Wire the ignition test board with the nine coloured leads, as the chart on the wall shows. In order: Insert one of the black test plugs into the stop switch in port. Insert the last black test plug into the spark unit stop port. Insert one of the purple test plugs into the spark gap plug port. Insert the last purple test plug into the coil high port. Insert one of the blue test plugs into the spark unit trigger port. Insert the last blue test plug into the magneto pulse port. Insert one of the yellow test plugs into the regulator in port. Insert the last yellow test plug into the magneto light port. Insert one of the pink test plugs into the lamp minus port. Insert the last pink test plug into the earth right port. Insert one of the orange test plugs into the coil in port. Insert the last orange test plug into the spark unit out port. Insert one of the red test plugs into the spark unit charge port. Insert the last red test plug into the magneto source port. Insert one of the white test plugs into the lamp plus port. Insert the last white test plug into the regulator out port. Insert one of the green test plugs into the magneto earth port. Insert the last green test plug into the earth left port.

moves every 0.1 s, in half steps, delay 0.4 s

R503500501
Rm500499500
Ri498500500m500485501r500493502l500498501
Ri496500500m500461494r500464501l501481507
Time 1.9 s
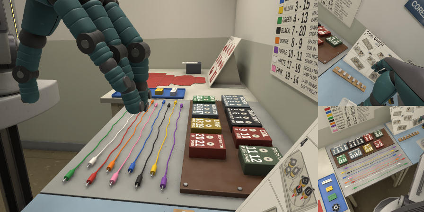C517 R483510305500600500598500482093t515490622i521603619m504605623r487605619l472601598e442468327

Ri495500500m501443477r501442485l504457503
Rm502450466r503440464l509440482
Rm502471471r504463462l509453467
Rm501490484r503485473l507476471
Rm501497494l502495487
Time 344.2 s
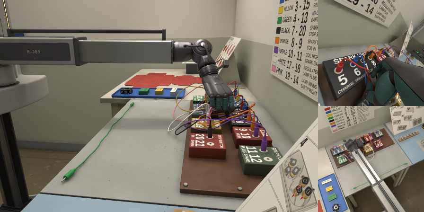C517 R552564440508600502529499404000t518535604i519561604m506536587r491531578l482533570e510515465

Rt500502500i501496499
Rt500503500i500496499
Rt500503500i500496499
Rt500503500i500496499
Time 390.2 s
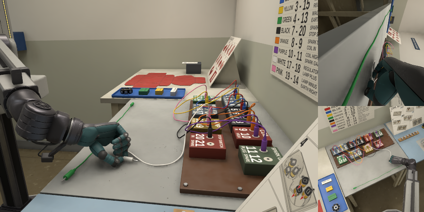C517 R479574384576557470537500593000t518539603i519561603m506534583r492530575l483531566e416538391

R502476499m500500497r500499496l500501499
R503476501i500499500r500500497l500501501
R500484500r500501498
Rm500501501l500500502
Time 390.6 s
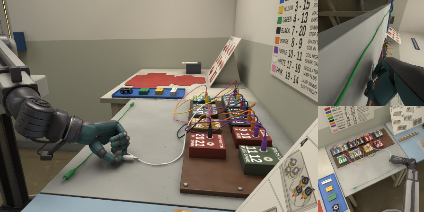C517 R478572384576557469537501593000t518538603i519559603m506533578r492529571l484530561e415536391

R502500499
hold
R503500503
R507498515506506504500
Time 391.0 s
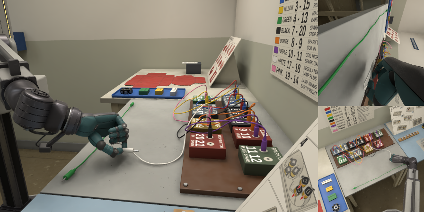C517 R478568384576557469537501593000t518538603i519560604m507532575r492529568l483531560e415532391

R512494527513510509500m500500501r499500500l501501502
R519490542519514513500
R522486549525518515500
R525486555525520517500t501502499
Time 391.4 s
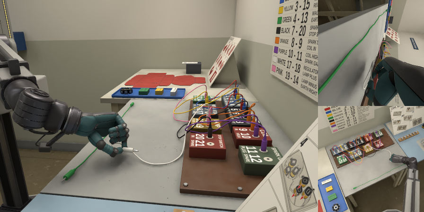C517 R478568384576557469537501593000t518538603i519560604m507533576r492529568l483531561e415532391

R528486556525520517500r500500499
R530484557527520516500i500499500
R532484556528520518500t500503498i500498499
R536486554528522518500t500504498m500500499r500500498
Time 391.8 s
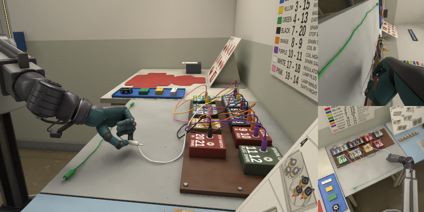C517 R481566392567568470547493588000t518538603i519560604m507533577r492529570l483531561e419528399

R537486551527522516500i500497499m500500498r500500497l501500499
R539486551527520516500t501505497i501497498m500500496r500500496l501500498
R540486548528520518500i501496498l500500497
R541486547528520518500m500500496r500500496
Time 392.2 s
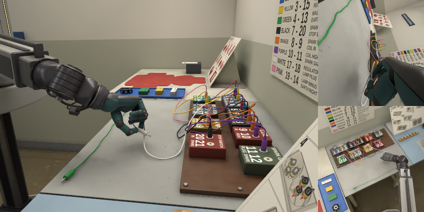C517 R487563405552582476562484577000t518538603i519560604m507533577r492529570l483531562e426523408

R543486546527520516500t500506497r500500496
R547486545527522516500i500496498l501500499
R548486542525522517500
R548486537525520517500
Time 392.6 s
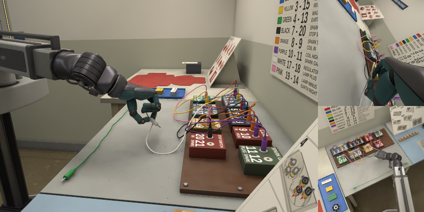C517 R494560417536592486576480562000t518538603i519560604m507533573r492529567l483531559e436518416

R552486536528520518500
R553486535528520518500
R556486531527522516500
R557486529527522516500
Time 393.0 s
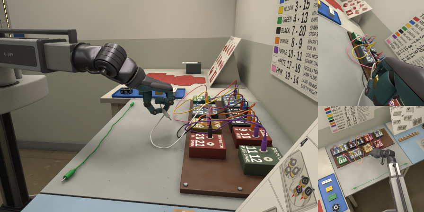C517 R503557427522598500587480545000t518539603i519560604m507533571r492529564l483531557e447514422

R556486527527520516500
R559486523527520516500
R560486521527522516500
R559488519527522516500
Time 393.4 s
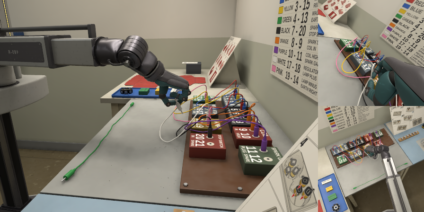C517 R514554436509598517595486527000t518539603i519560604m507533571r492529564l483531557e461511425

R558492517527520516500
R552502512522518514500
R541514508518514511500t501505496i500497499m500499499
R524526504511508506500t501503498i500498500m500500501l501500501
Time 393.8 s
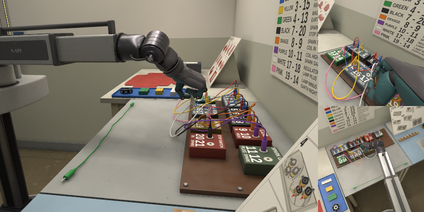C517 R526551442501593536600496509000t518539603i519560604m507533571r492529564l483531557e475508426

R510532502505504502500i500499500m500500503r499500501l501500503
R502522499t500502498m500501505r499500503l501500505
Rm500500505
Rr500500502l500500504
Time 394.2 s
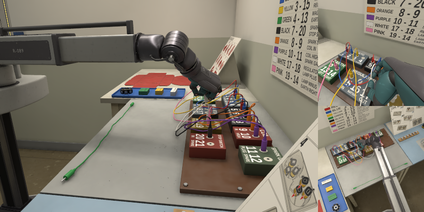C517 R537551446496585552600507496000t518539603i519560604m507533571r492529564l483531557e487510425

hold
hold
hold
Rm500501501
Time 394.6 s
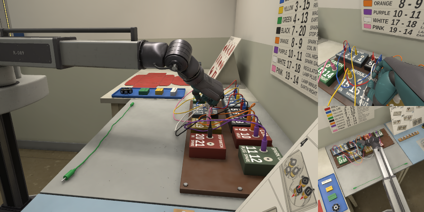C517 R539556446496584554599509494000t518538603i518560605m507533575r492529568l483531560e489514425

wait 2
R499500498504500500500
R499500498508500498500
R501502497508500498500
R502502499508500498500
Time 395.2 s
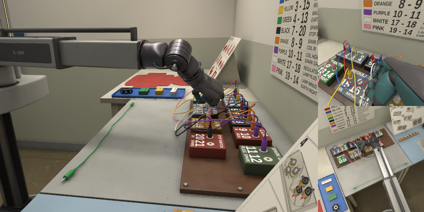C517 R539556446496584554599508494000t518538603i518561605m507533577r492529569l482531562e488514425

R502504499
R499506498
R499508498
R499510498
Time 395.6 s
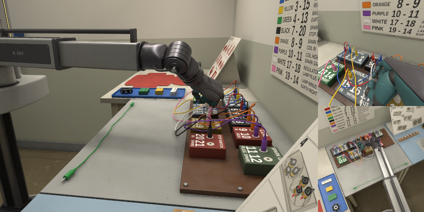C517 R539556446496582557600508495000t518538603i518561605m507533577r492529569l482531562e488515423

hold
hold
R502502499
hold
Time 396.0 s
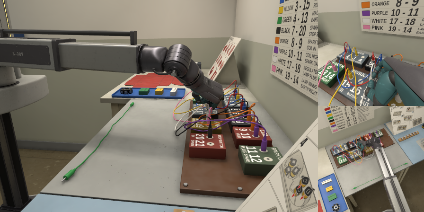C517 R539557446497581559600508495000t518538603i518561605m507533577r492529569l482531562e488517423

hold
R502500499499500503500t501504498i501496498l501500501
R502500499497500503500t502509496i502491496
R503500501497500503500t502513493i503488493m500500498r500500497l501500499
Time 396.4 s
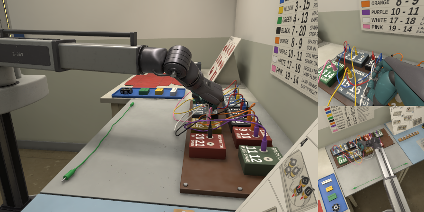C517 R539557446497581559600508495000t518538603i518560605m507533577r492529569l482531562e488517423

R503502501t501510495i501491495m500499496r500500496l501500497
R502506499m500499496l501500497
R501510497t501510493m500499496r500500496l501500497
R499512498t502513490i502490494m500500497
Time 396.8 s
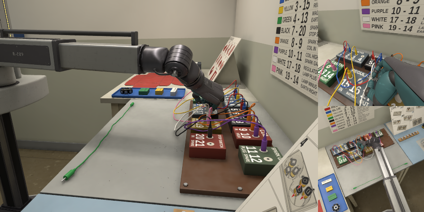C517 R539557446496581558599509495000t518539603i519560604m507533577r492529569l483531562e489517423

R500512500t502515488i503489493m500500497r499500497
R500510500t502517487i503487492
Rt502519485i503486491
Rt502521483i503484490
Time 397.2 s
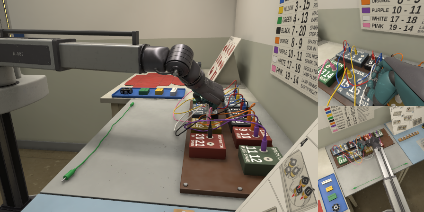C517 R539558446495582558599510495000t518539604i519558603m507533573r492529566l483531559e490517423

hold
Ri503484490
hold
hold
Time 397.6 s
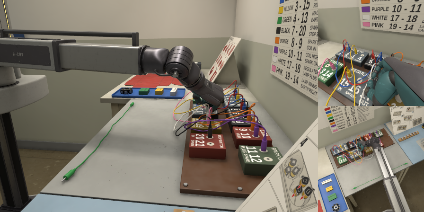C517 R539559446495582558599510495000t519539604i519558603m507533570r492529564l483531557e489518423

R500504500t502519485i503485491
R499500498t501515490i502489494r500500499
Rt501505497i501496498l501500500
Rt500499500i501500500r499500500l499500500
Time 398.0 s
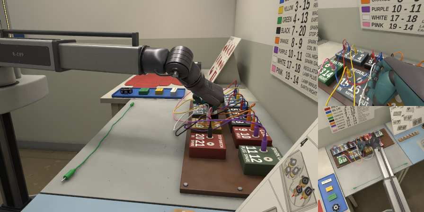C517 R539559446495582558599510495000t519539604i519558603m507533570r492529564l483531557e489518423

R500500500i500501500r499500500l500500501
Rt500498500l501500500
Ri499502501l501500500
Rt500496501i499504501
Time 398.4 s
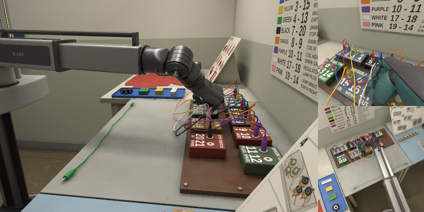C517 R539559446495582558599510495000t518539604i519558603m507533570r492529564l483531557e489517423

Rt500494501i499507501m500500504r500500503l501500504
Rm500501507l500501505
Rt499497500i499502500m499502512r500502509l501500507
Rt499499499i500499500m499502511l500501508
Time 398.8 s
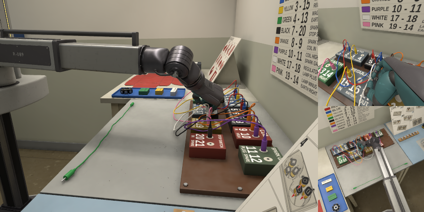C517 R539559446495582558599510495000t519537604i519560604m507533570r492529564l482530557e489517423

Rm500502508r500501504l500501505
Rm500501503r500501503l500502504
Rm500501502r500501503l500501502
Rm500501502l500501502
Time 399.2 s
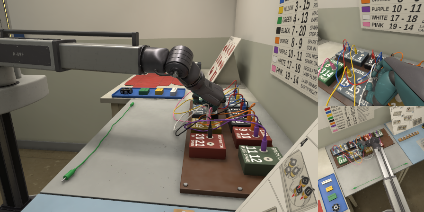C517 R539559446495582558599510495003t518532605i518566604m506534580r492530571l482530563e489517423

R502502499r499500502l500501502
R503508501497500499500l500500503
R504514505497500497500t500502500i500499500m500501501r500500501
R503512503t500505500i501496500
hold
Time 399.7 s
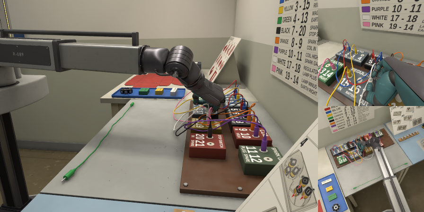C517 R539559446495582558599510495004t518531604i518564604m506535586r492531577l482532568e489517423

Ri501496499
Rt500497500i500495499
hold
Rt500503498i500496498m500500499r500500499l501500499
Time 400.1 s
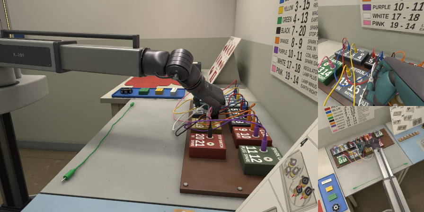C517 R540561447496582556599509495000t518534604i519562605m507536587r491531578l481532571e489519424

Rt501514493i502490493m500498496r500499496l501500497
Rt502521488i504483487m500498496l502499496
Rt503522487i505482486m500498496r500499496l502499496
Rt503522486m500498496r500499496l502500496
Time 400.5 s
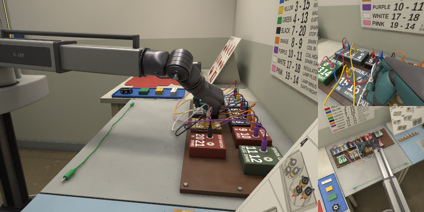C517 R540561447496583556599508495000t518533604i519558604m507536587r492531578l481532571e489519424

Ri504482486m500498496r500499496l502500496
Rt503522485m500499496r500499496l501499496
Rm500499496r500499496l500499496
Rm500499496r500499496l500499496
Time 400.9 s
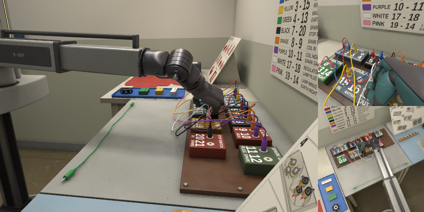C517 R539561447496583556599509495000t518536604i519556603m507534582r492530574l483531566e489519424

Rm500499496r500499496
Ri504481485m500499496r500499496l501501498
hold
R504506498503500501500m500500497r500500497l500501499
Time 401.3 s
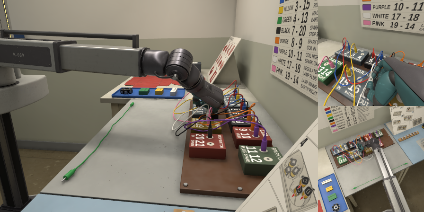C517 R539561447496582556599509495000t518536604i519556603m507532577r492529569l483530560e489519424

R503514497
R503518497503500501500
R502522499t502522484m500501498r500501498
R503522501
hold
R503512501
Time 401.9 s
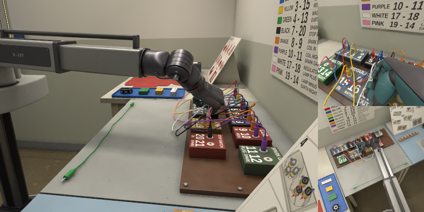C517 R539561446496582557599509495000t519536605i520556603m507532572r492528566l483531557e490520423

hold
Rt501521485i504483487r499500498
R502508499t500520487i503484488
R502504499t500518488i503485489
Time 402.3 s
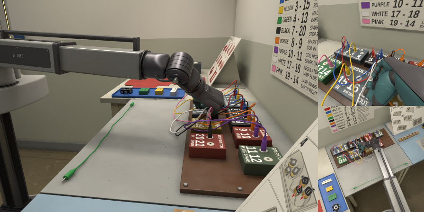C517 R539563446496582558599509494000t520536604i520556603m507533570r492529565l483531557e490521423

R502500499t500517489i503486491
R502496499i503487491
R502496499t501516490
Ri503487491
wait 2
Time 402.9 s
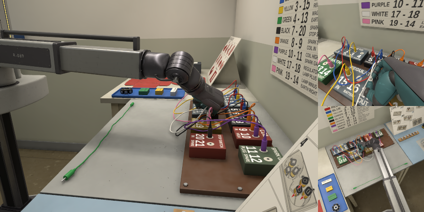C517 R539562446495582557599510494000t519536605i519556603m507533570r492529564l483531556e490521423

Rt501513491i502489492m500500501r500501500l500500502
R502500499t501506495i501496496m500500506r500501504l500501504
Rt500497499i499505500m500503511r500501506l500500507
Rt499494500i497508501m499504515r499502511l500500508
